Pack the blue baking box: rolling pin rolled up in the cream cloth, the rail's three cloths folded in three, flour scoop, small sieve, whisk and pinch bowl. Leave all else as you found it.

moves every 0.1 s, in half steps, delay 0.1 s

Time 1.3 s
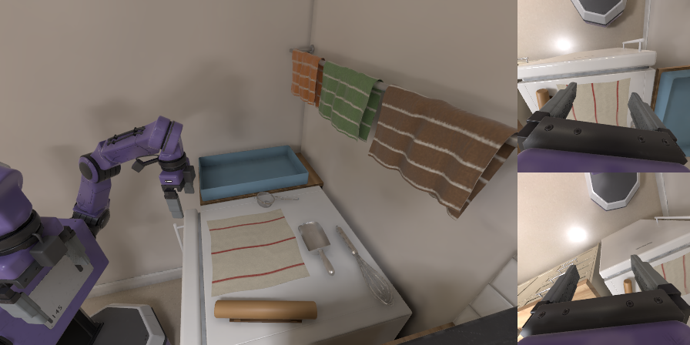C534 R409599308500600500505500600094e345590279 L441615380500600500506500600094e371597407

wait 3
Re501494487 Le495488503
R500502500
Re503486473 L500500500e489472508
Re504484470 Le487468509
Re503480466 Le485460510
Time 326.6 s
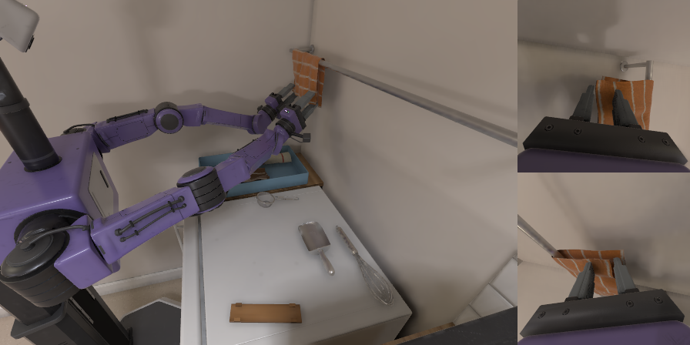C534 R544564459568450553539587531036e464583358 L534568503573450547458413473035e418575448

R504500502500500500490 L505500504500500500490
R504500502500500500490 L505500504500500500484e507518495
R504500502500502500490 L505500504e508520494
R504500502500500500492 L506500501e507518493
hold
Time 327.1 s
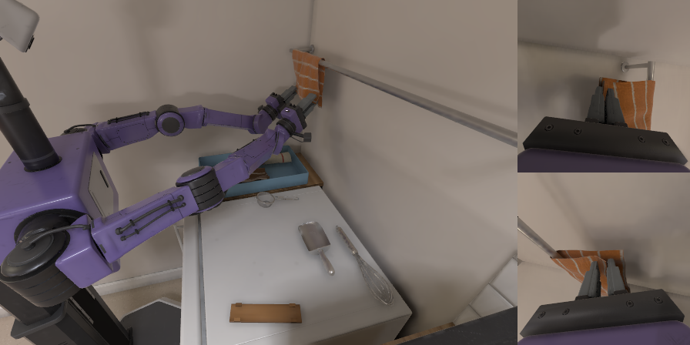C534 R545564459568450553539587531016e462584359 L535568504573450547458413473008e419578447

hold
hold
R500498500500502500495 L500498500500500500493
hold
hold
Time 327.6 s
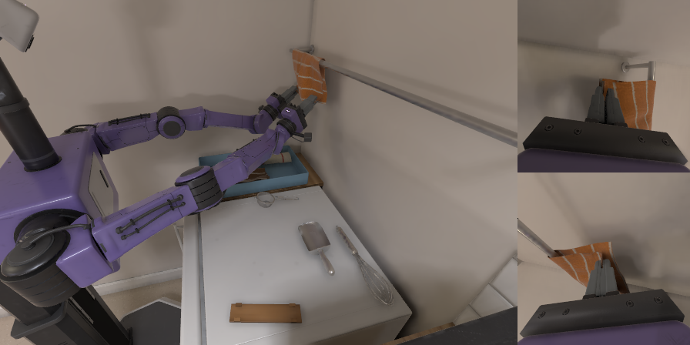C534 R546564459568450553539587531002e461585360 L535568504573450547458413473002e419579447

hold
hold
hold
hold
hold
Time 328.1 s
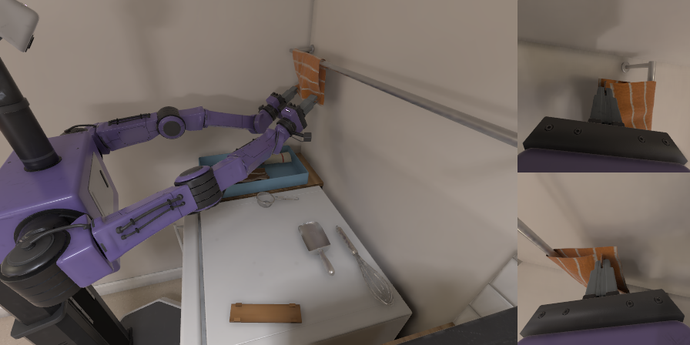C534 R546564459569450553539587530002e461585361 L535568504573450547458413473002e419579447

hold
hold
hold
hold
hold
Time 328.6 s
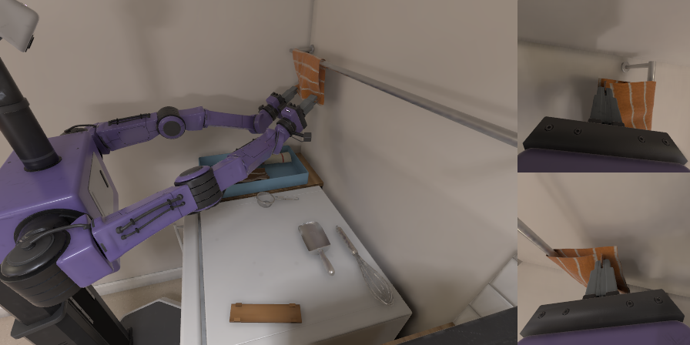C534 R546564459569450553539587530002e461585361 L535568504573450547458413473002e419579447

hold
hold
R487500495495492503500 L485492496498498504500
R470498489493486507500 L469486490494496509500
R457494481489482513500 L456478482492494513500
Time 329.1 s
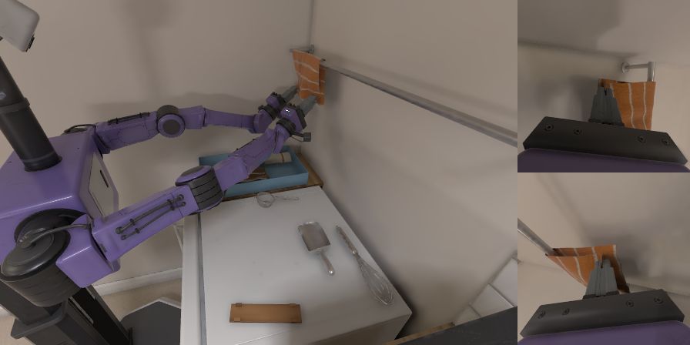C534 R545564460568452555538588530002e462584360 L534568504573451548459413474002e419578447

R449492477488480514500 L449476477489492515500
R448492478488478514500 L446474479489490515500
R451496483486478512500e533466422 L447478484489490515500
R466498490e521478446 L461486491
R481498494
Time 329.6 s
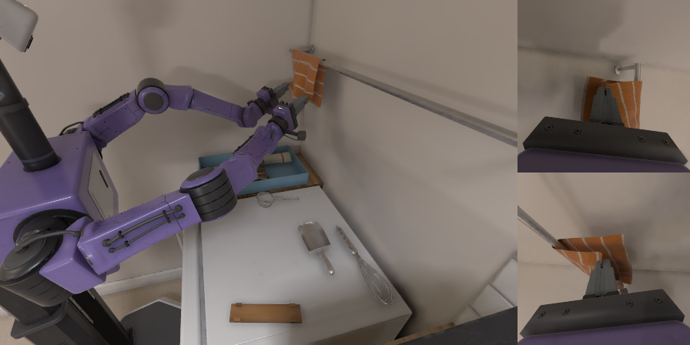C534 R536563456564462567526593527002e472573342 L525563501574462555469408478002e413554440

hold
hold
hold
hold
hold
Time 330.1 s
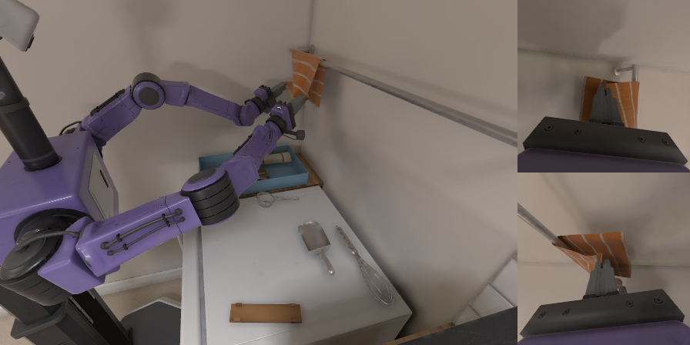C534 R534563455563464569525593526002e474572338 L523563500574463556471407478002e411549439

hold
L502498499
L502498499
R499500498
hold
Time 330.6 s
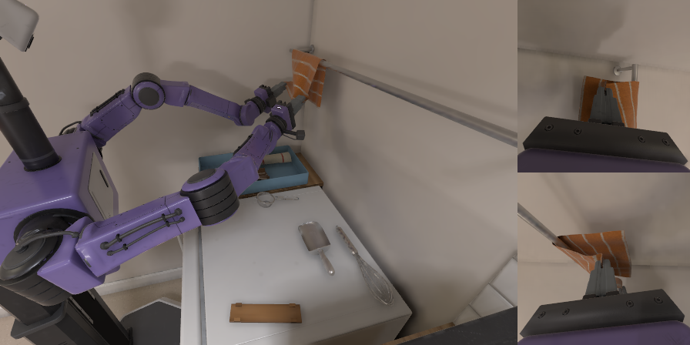C534 R534563455563464569525593526002e474572338 L523563500574463556470407478002e411550439

hold
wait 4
R500500500
Re500494500 L499502498e503490500
Re501488502 Le504484502
Re503480500 Le507480503
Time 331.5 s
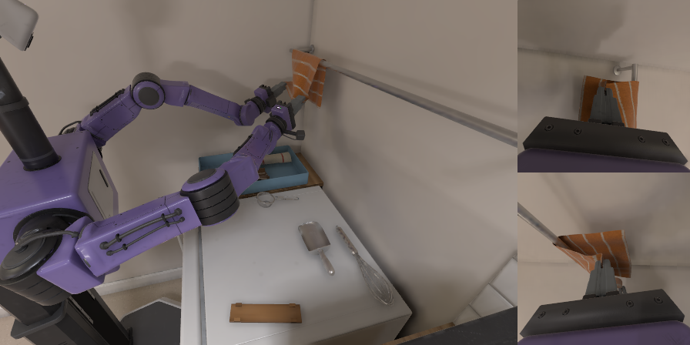C534 R534563455563464569525593526002e474572338 L523563500574463556470407478002e411549439

Re502478503 Le509478506
R498504501e502476503 Le509476506
Re502474503 Le510472507
R500502500e502472503 Le510472507
Re502470503 Le511472509
